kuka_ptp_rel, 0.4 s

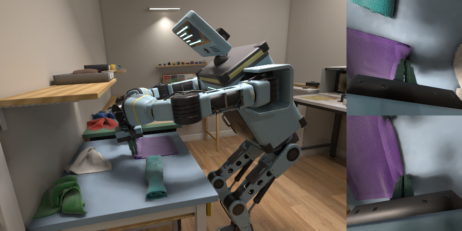R joints 113 19 -83 67 -86 85 -42, 599 -74 779, -13 22 -97, 99 0 -14, 4. L joints 118 16 -92 67 97 -85 -40, 596 78 780, -13 -11 -98, 99 0 -13, 4. Torso joints 310. Base. Camera 566 949 1162, -17 -95 -25, -98 19 -5

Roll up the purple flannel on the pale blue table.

R: PTP_REL {A1 0.00, A2 0.02, A3 0.00, A4 0.07, A5 0.00, A6 -0.01, A7 0.05}
R: GRIP(5.1)
L: PTP_REL {A1 0.07, A2 0.27, A3 0.11, A4 0.54, A5 -0.04, A6 0.08, A7 0.27}
L: GRIP(0.0)
